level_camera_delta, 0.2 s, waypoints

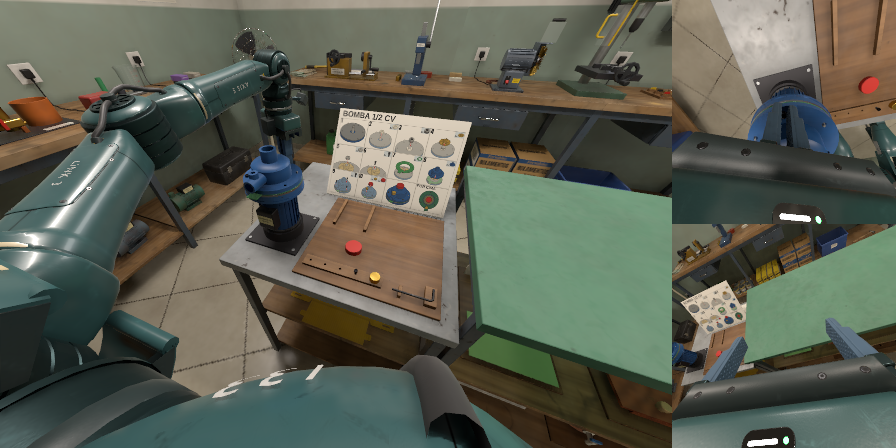R 535 12 -84, 26 50 82, 92 14 -38, 110. L -136 285 578, 0 100 0, 66 0 -75, 9. Base. Head 20 42. Camera 495, 0 68 74, 100 0 0

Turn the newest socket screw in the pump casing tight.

R500500500 L502500498500544499491 B500500500 E499500
